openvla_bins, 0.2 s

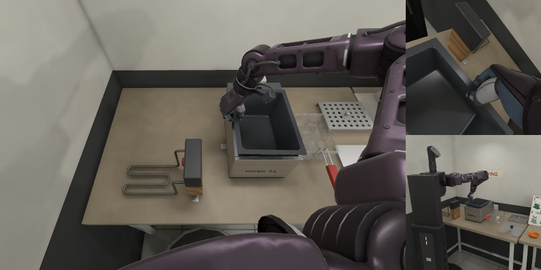R 106 -49 611, 34 47 81, -92 36 18, 0, tips 14 33 103, 18 44 106, 2 42 104, -10 38 102, -24 41 92. Base. Head -16 58. Camera 674, 0 -53 -85

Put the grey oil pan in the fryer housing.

128 130 131 128 125 130 0 128 128 128 128 128 128 128 128 128 128 128 128 128 128 128 128 128 128 128 128
